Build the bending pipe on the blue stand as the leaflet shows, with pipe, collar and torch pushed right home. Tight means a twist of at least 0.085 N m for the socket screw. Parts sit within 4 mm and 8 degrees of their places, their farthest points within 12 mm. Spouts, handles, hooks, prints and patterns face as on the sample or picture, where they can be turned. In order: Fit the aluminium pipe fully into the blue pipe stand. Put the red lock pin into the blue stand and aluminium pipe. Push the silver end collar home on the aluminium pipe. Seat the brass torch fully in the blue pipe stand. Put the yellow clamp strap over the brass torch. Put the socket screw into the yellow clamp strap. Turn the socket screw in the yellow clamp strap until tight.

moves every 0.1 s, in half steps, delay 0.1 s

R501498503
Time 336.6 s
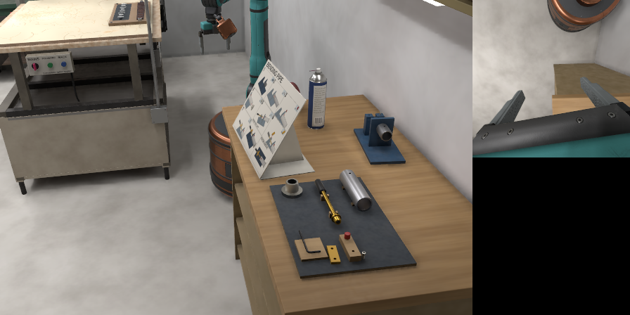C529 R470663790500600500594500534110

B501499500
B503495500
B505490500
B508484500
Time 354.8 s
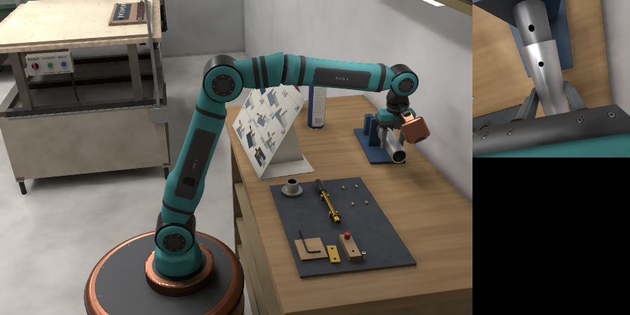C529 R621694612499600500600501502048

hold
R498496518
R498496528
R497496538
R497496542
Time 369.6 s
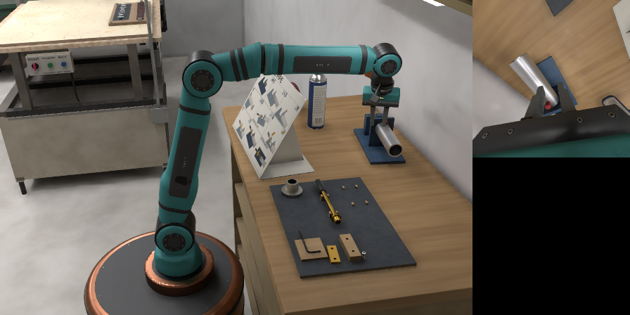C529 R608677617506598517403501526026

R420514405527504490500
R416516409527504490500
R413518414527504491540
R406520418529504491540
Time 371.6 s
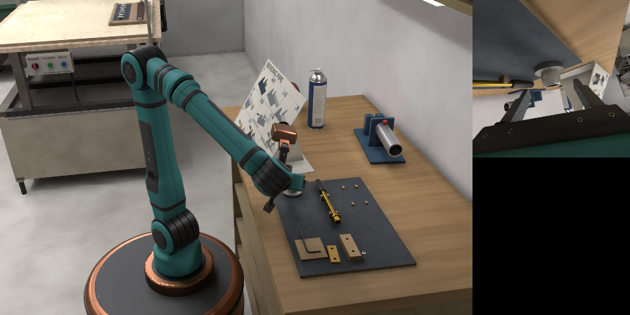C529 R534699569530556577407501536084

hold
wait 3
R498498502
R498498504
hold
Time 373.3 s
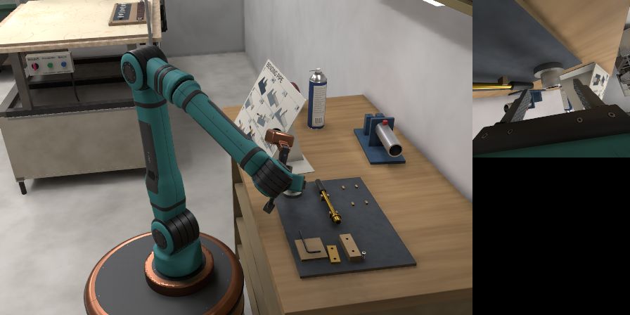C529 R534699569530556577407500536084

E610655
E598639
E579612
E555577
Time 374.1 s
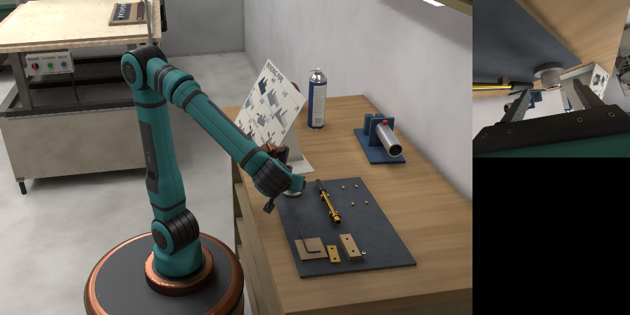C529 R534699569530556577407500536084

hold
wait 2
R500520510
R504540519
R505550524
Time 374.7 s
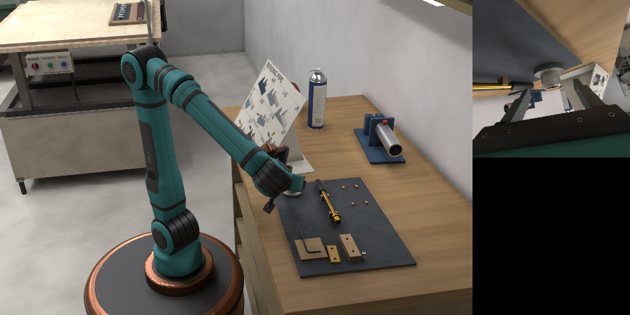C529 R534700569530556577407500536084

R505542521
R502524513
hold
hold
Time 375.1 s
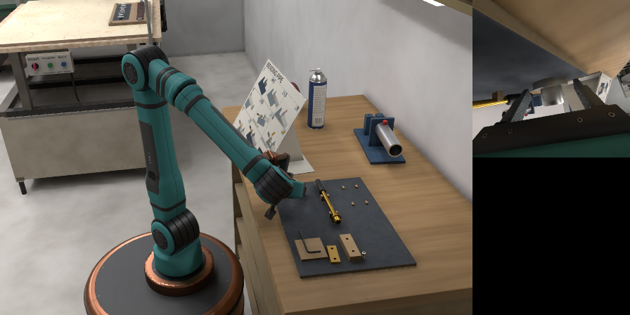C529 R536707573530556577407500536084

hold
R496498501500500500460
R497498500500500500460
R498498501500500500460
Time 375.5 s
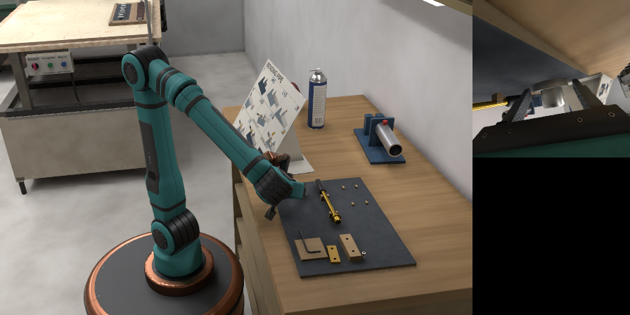C529 R535708573530556577407500536069

R498498501500500500460
R498498501500500500490
R497498502500500500490
R498498501500500500490
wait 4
R501470502
R507444503496498501500
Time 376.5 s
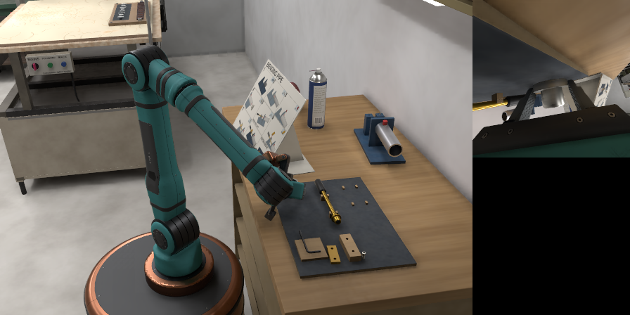C529 R536708573530556577407500536064

R526418506484498502500
R547416511472496502500
R566434514462494502500
R578458515458494501500
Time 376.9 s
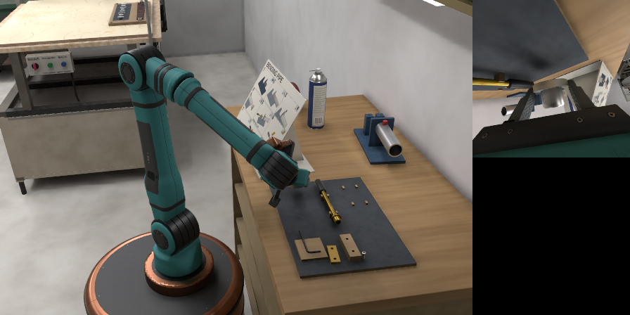C529 R539697573528562573406501535064

R584482515457494502500
R585492515456494502500
R584496514456494503500
R583496512454494503500
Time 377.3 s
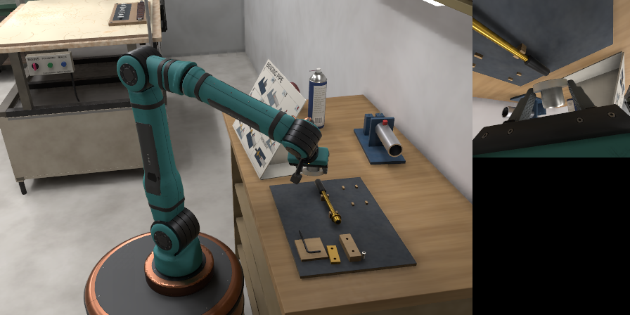C529 R553692576524579556405507530064

R583496512455494505500
R584496513455494504500
R583498512456492505500
R582498512457492506500
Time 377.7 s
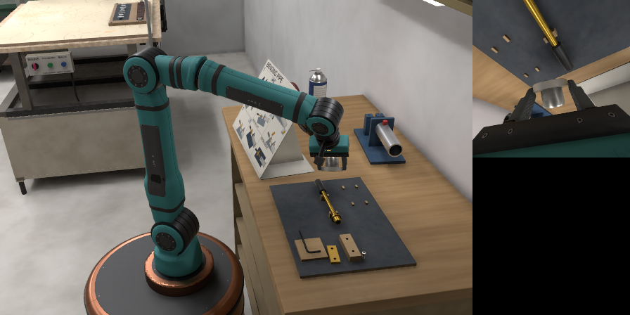C529 R568692578519592533404512524064

R583498512456492507500
R584496513455492506500
R584496515456492507500
R581498513456492509500
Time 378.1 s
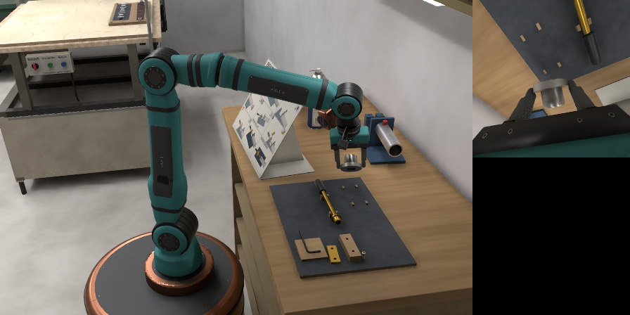C529 R583692580514599509402513516064

R582498513456492510500
R581500511455492511500
R582498513457492511500
R581498513457492510500
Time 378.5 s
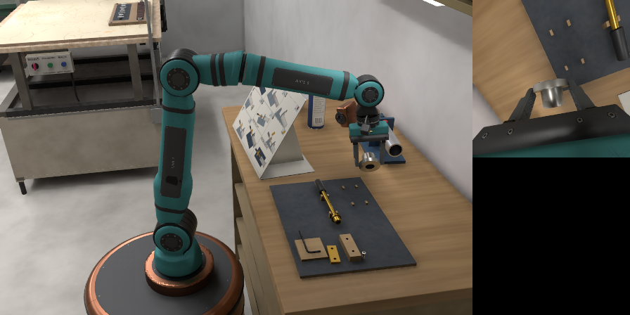C529 R598692582509598483401510508064

R583496513457492511500
R581498514455492511500
R574496521459494509500
R564496529465494507500
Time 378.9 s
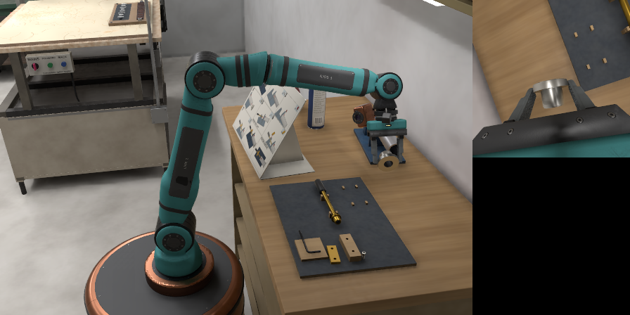C529 R612692584503591459400504501064

R541494534478496504500
R519496535
R503496523496498500500
R499496513
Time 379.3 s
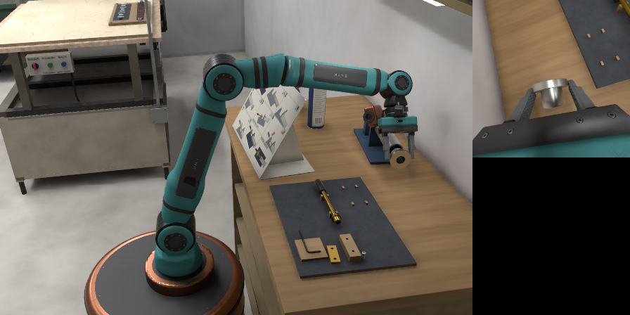C529 R621692589501583445400500498064

R498498504500500500500
hold
hold
hold
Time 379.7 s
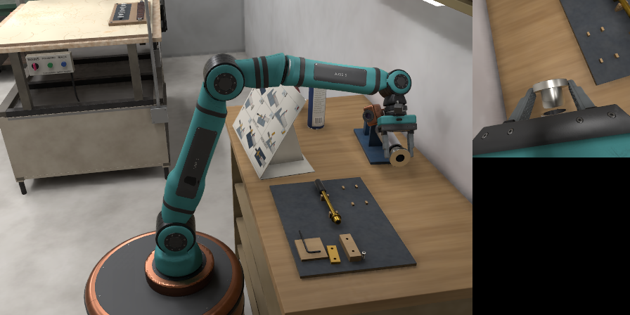C529 R621692591501583445400500498064

R500496506
R500496515
R501496520
R498498521
R497496523
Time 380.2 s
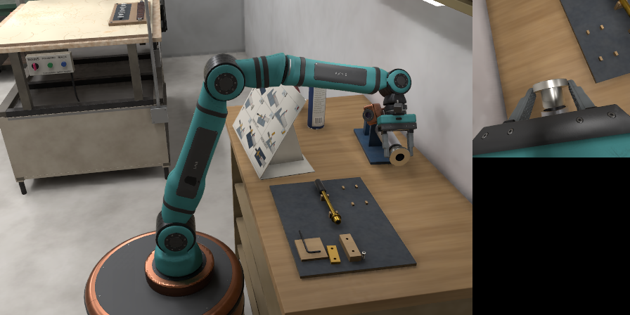C529 R621692593501583445400500498064

R496496526
R498496532
R497496535
R497496533
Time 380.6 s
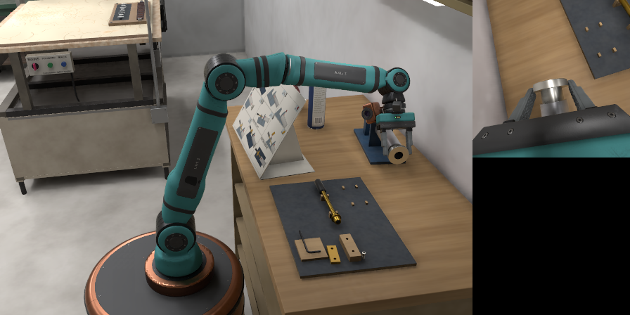C529 R621692596501583444400500498065

R496496531
R498496527
R496496524
R499498519502500501490
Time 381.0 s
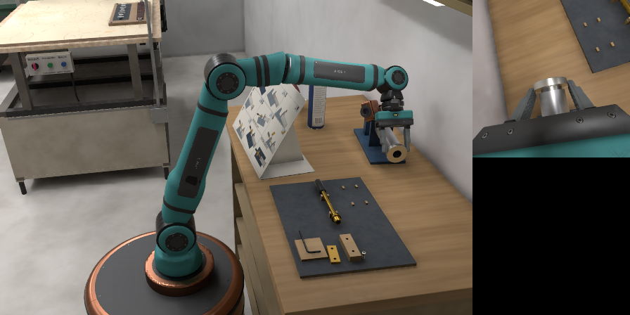C529 R621692600502583444400500498063

R498500514502500501490
R499500504502500501490
R498500495
hold
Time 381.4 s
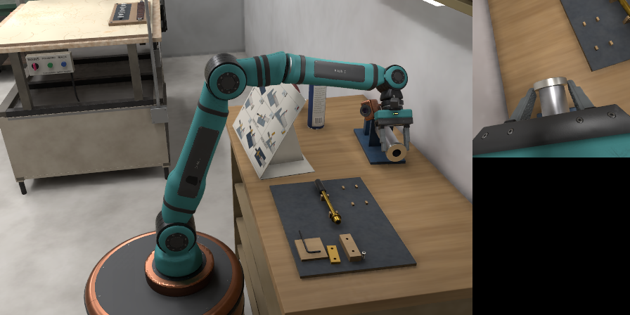C529 R621692601501583444400500498062

R498500495
hold
hold
R497498501
R496498505501502498500
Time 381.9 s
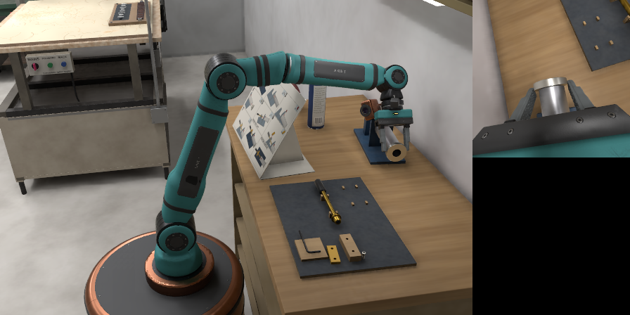C529 R621692601501583444400500498062

R496498505
hold
hold
R498498504
R498498506
R497498507
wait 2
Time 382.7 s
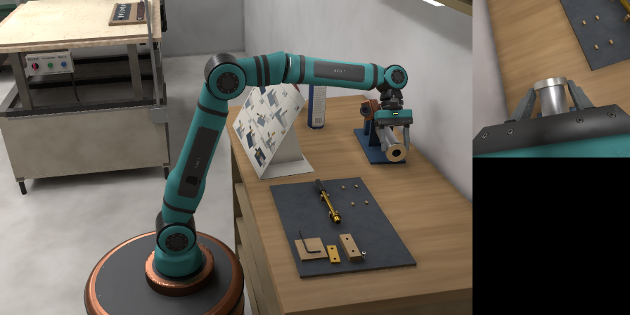C529 R621692601501583444400501499062

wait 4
R499500504502500501518
R498496499
R497470486
R492440471503500499500
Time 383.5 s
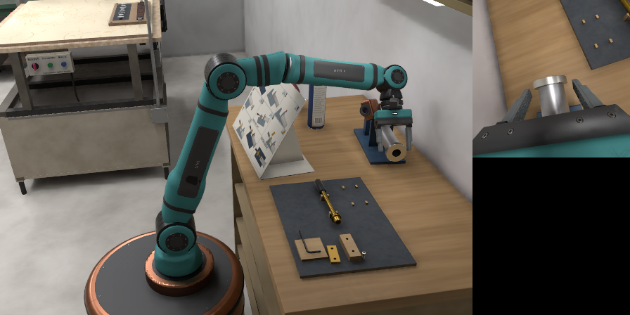C529 R621692602501583444400501499080

R482408458506498500500
R466396450513498501500
R444408436519496501500
R421436425525496502460
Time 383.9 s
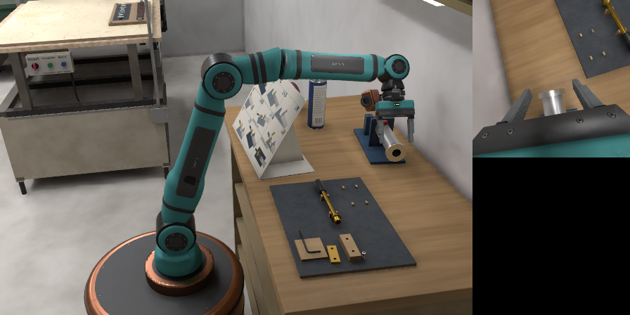C529 R619680596501585447400500498080

R406474416527496503460
R400502413528496502460
R400524412526494503473
R398534413527494502500
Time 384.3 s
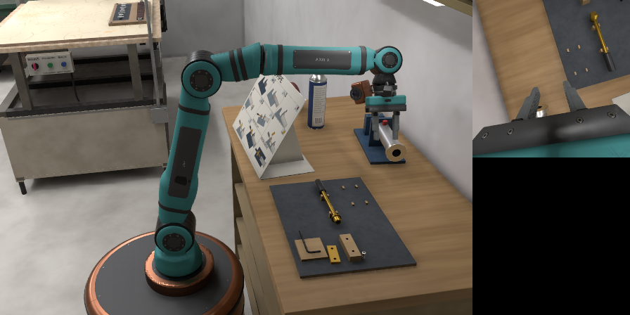C529 R605673582501592461400499496039

R399538413525496502500
R400540413526496502500
R400540414524496502500
R401540415525496503500
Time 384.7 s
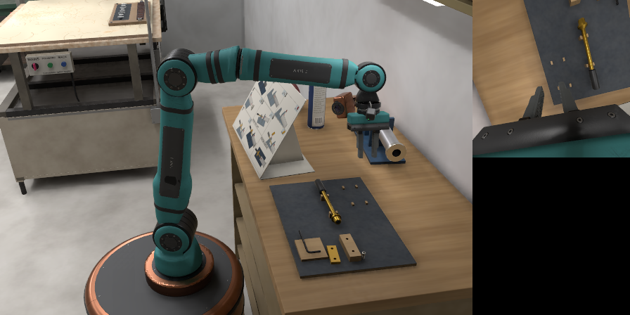C529 R588680567501597476400499492030

R399540415525496503500
R402540416526496502500
R411544425521496501500
R424546438517496501500
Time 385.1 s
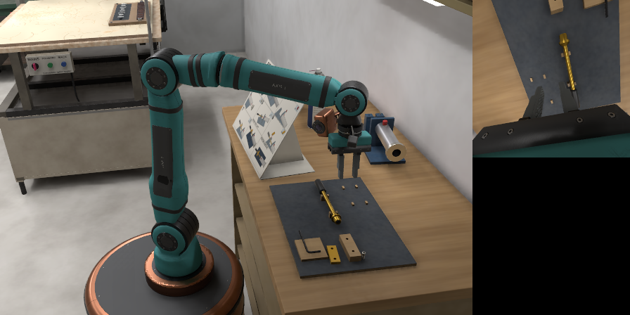C529 R571687552501600491401500489030

R451546459510498501500
R472540478506498502500
R491524493
R496510499
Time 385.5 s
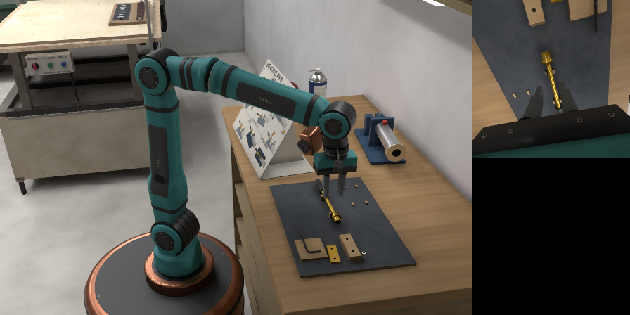C529 R561695543501600500401501488030

R498500502
hold
hold
R498512502
R497528504
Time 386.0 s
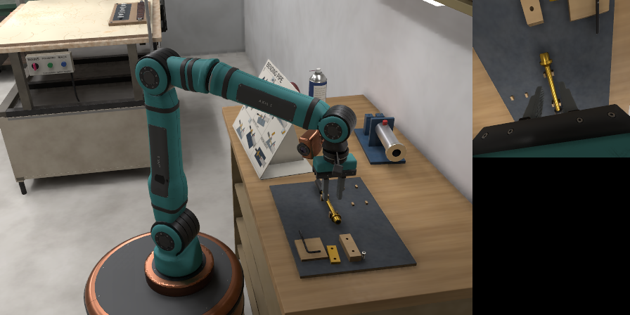C529 R561697543500600500401500487030

R497544504
R499546504
R499536504
R497526504
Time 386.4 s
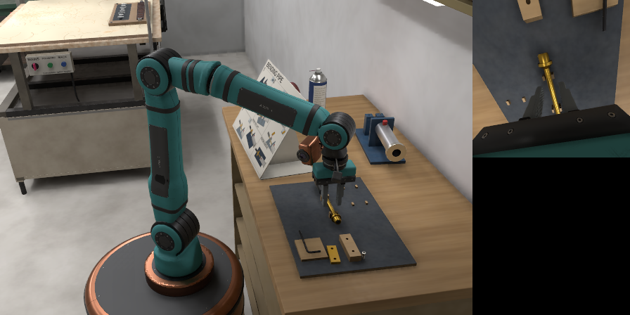C529 R561703543500600500401500487030

R498512502
hold
hold
hold
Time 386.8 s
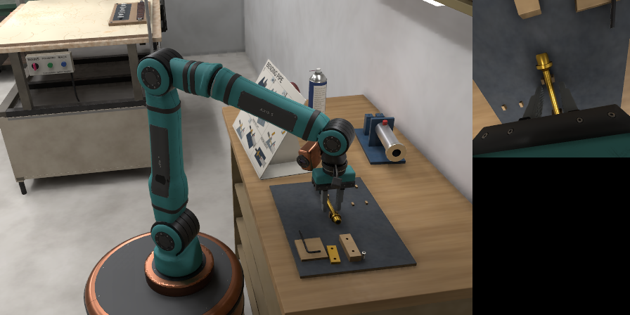C529 R561707543500600500401500487030

R498498502500500500470
hold
hold
hold
hold
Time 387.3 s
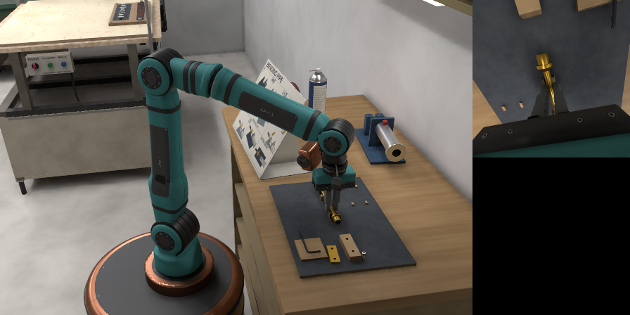C529 R561707544500600500401500487011

hold
R499468504
R503442510
R515422538500502498500
R531422571502502498500
